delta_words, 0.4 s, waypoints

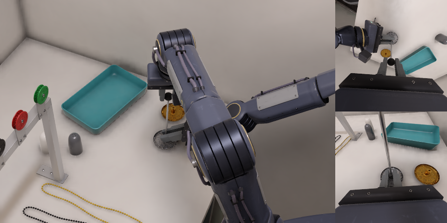R 44 1112 900, -80 57 17, 21 0 98, 10. L 43 954 899, -2 96 26, -100 -1 -6, 20. Camera 1137, 3 75 66, 100 -4 0

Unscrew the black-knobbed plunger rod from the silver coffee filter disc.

R down 2 tipaway 0 close 10 L right 1 ccw 49 tipright 1 close 20
